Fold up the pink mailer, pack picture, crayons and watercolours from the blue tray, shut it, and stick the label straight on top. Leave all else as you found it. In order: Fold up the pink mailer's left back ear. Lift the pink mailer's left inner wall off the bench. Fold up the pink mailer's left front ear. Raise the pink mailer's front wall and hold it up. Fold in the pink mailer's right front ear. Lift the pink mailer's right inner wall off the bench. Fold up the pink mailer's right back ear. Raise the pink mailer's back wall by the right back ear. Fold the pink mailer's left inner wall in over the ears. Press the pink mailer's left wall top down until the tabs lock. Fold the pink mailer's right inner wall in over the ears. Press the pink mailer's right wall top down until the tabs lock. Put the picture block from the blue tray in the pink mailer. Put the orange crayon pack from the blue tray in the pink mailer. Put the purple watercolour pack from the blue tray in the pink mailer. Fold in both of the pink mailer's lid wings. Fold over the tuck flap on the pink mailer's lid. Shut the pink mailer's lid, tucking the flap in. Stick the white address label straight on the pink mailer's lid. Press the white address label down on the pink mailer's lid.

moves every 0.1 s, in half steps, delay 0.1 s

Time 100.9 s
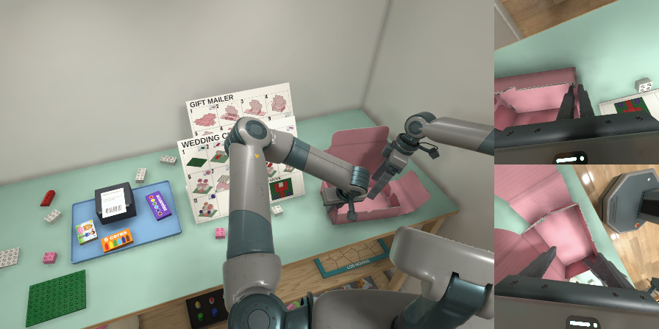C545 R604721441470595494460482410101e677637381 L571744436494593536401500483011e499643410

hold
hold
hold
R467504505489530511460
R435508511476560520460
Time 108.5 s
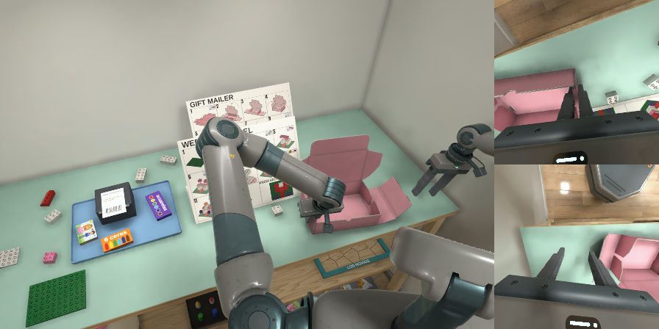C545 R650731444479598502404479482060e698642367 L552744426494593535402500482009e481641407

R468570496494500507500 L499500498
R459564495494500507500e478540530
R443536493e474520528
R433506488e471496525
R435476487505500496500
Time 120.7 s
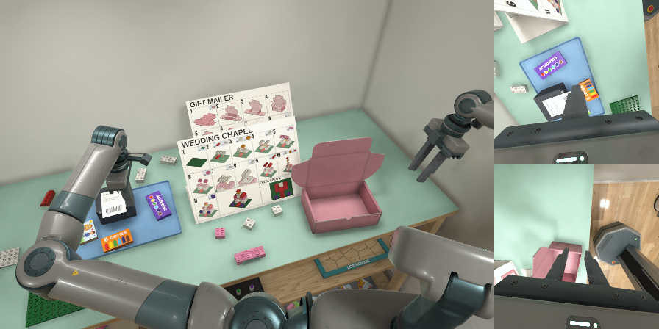C545 R631700436474597495518500402041e695635368 L403713415495600502517503401000e402661330

L335518480494456511500
L339526481493458509500
L357548482495464509500e513488538
L382562485495472509500e513488538
L425550489
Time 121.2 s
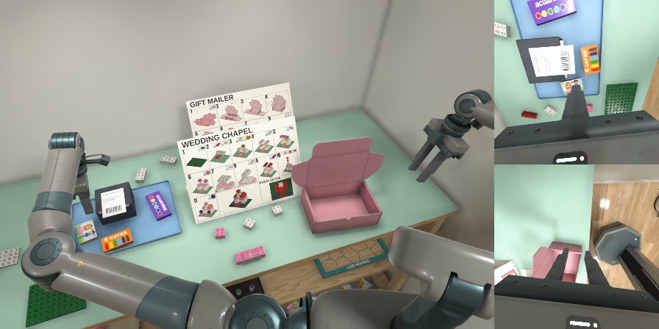C545 R631700436474597495518500402041e695635368 L370721411491599494545499411000e403660334

L463524493500492506500
hold
hold
hold
hold
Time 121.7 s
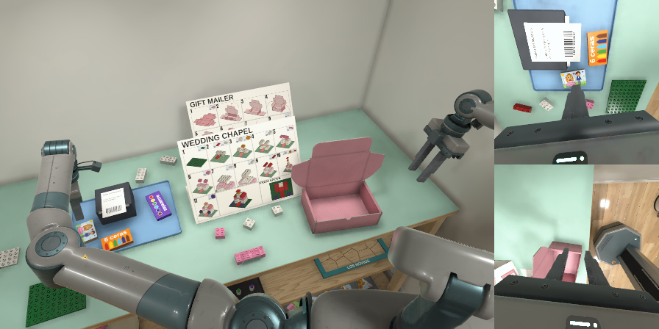C545 R632700436474597495518500402041e695635368 L362726410488599493549500413000e403660336

R502500499
L504496499
hold
L506494498
L504496499
hold
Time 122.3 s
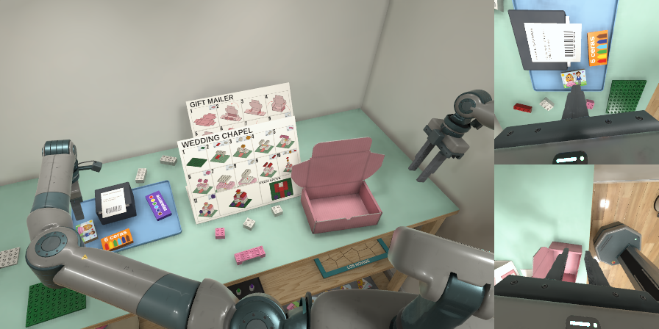C545 R632700437474597495518500402041e695635368 L363725411488599493550500413000e403660336

hold
L498506501500500500540
L493514503500500500540
L489522504500500500540
L490528506500500500540
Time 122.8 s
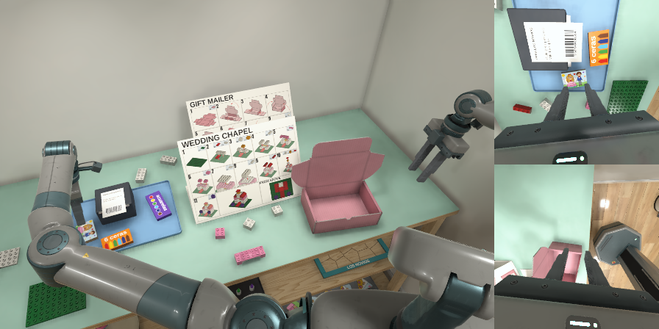C545 R632700437474597495518500402041e695635368 L362727411488599493550500413053e404660337

L493548503500500500536
L498568501
L499574498
L501568497
L501556497
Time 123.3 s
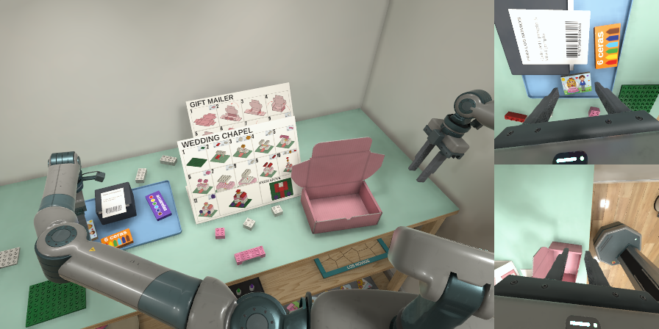C545 R632700437474597495518500402041e695635368 L360740412488599493550499413091e404661340

L503544497
L504528499
hold
hold
L501496497
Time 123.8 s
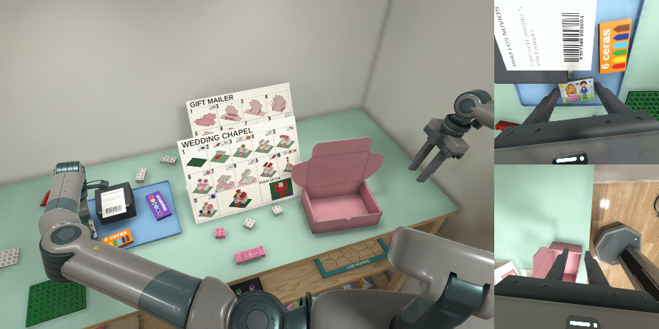C545 R632700437474597495518500402041e695635368 L361748412488599493550500413091e405664341

hold
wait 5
L501496497500500500476
hold
hold
hold
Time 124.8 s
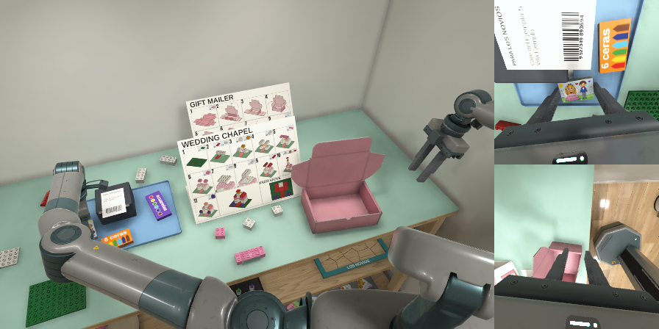C545 R632700437474597495518500402041e695635368 L360748412488599493550500413081e405664341

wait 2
L504468490500504500500
L510420477500510500500
L526386453500520500500
L550380430500530500500
L582402430500536500500
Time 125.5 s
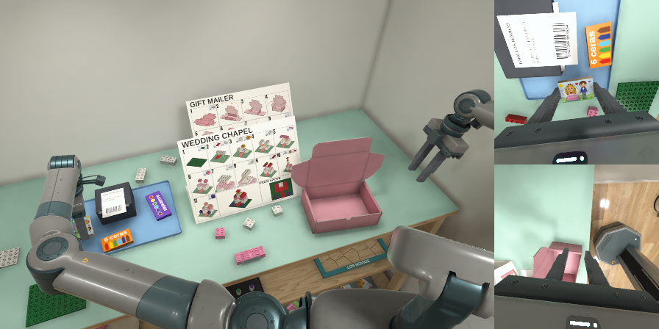C545 R632700437474597495518500402041e695635368 L363735408487599494543500410081e403663334

L618434457498540501500
L646460489497540499500
L662478512497542499500
L667486523497542497500
L668490525499542496500
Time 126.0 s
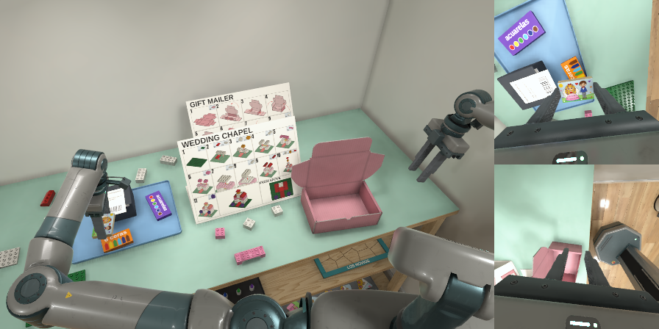C545 R632700437474597495518500402041e695635368 L389724403485599499515501401081e400668319

L668492527499542496500
L668492527499542498500
L669492529499542498500
Re497504503 L669492529499542498500e519462579
L668492527499542496500
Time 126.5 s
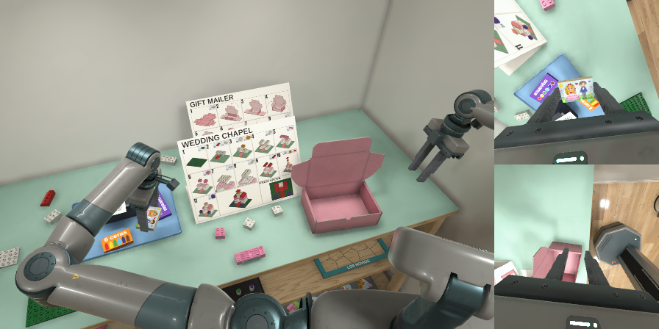C545 R632700437475597495518500402041e695635368 L424722409485599503484500401081e401664328

L668490527499542498500
L668492527499542498500
L670492527499542498500e552446613
L668492527499542496500
L668492527499542496500
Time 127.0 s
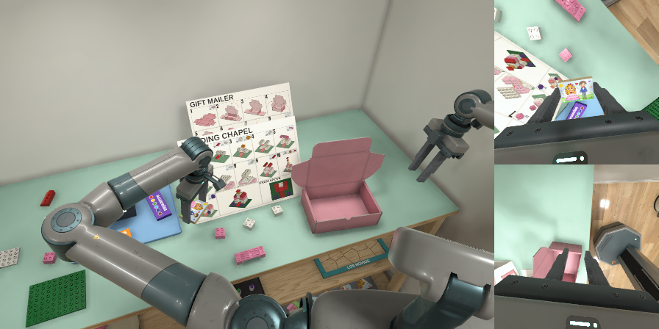C545 R632700437475597495518500402041e695635368 L459721416486599507455500411081e408654348

L669492529499542498500
L670494527499542498500e592458622
L671494528499542498500e605462622
L668492527499542498500e610464613
L669494529499542498500e619468608
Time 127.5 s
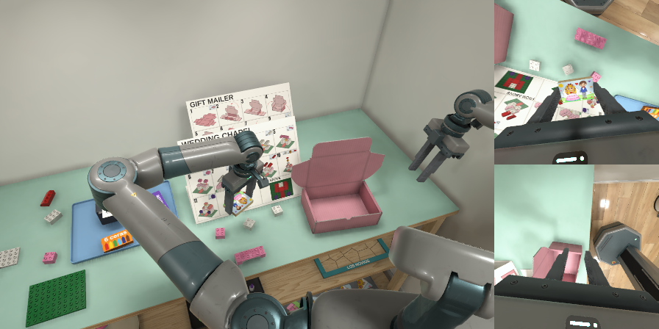C545 R632700437475597495518500402041e695635368 L495719422489599509430499429081e425644373

L668494532501542497500
L666496537501542497500
L665498540501542497500
L663502542499542498500e637498579
L662504545502542499500e642500570
